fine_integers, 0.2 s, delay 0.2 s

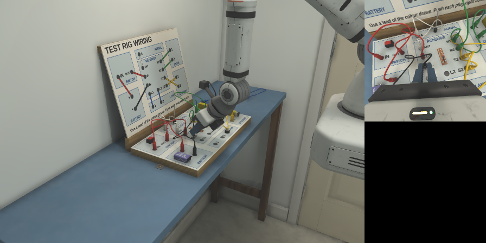R 541 99 877, 63 -11 -77, -17 -99 0, 11. Base. Camera 91 908 1346, 48 -77 -43, -85 -53 0
54131,9916,87666,28911,-2439,10390,1055,0,0,0

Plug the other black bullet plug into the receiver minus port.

54146,9915,86923,28929,-2438,10334,0,18,0,0
